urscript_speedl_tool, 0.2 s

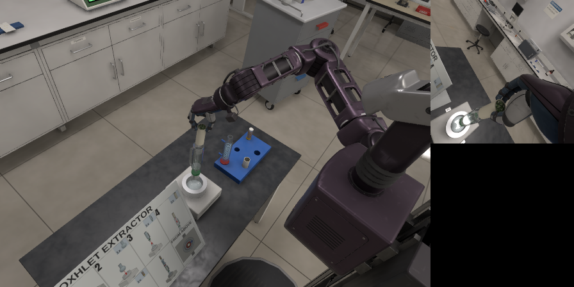R 26 592 576, 0 100 0, -96 0 27, 21, tips 13 19 105, 20 52 105, 6 53 105, -9 35 51, -18 34 45. Base. Camera 1709, 9 75 65, 99 -12 0

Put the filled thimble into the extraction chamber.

speedl(in_tool([0.003, 0.010, 0.027, 0.00, 0.00, 0.00]), a=5)
rq_move(235)
set_thumb([0.000, 0.000, 0.000])
set_index([0.000, 0.000, 0.000])
set_middle([0.000, 0.000, 0.000])
set_ring([0.000, 0.000, 0.000])
set_little([0.000, 0.000, 0.000])
set_base([0.000, 0.000, 0.00])
